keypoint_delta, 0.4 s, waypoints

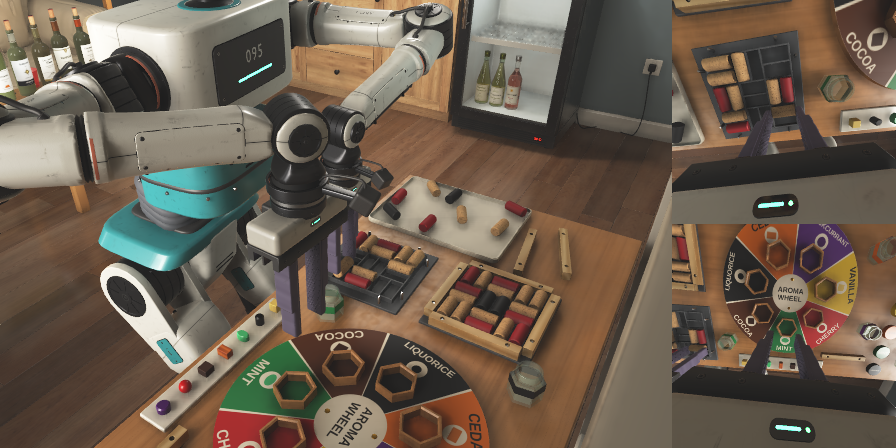R -46 501 552, 0 100 0, -59 0 -81, 40. L 4 624 836, 0 100 0, -52 0 -85, 44. Base. Camera 668, -1 55 84, 100 1 0

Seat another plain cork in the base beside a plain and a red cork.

R500500500 L500521500504499506497499495 B500500500
